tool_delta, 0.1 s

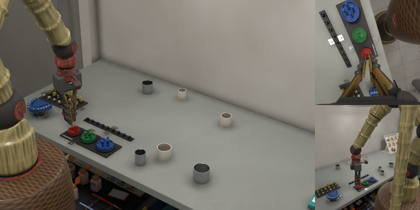R -312 995 1623, -1 100 -1, -82 -1 -58, 8. Base. Camera 1063, 0 50 86, 100 0 0

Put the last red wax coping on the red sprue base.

R499500504500500500499 B500500500
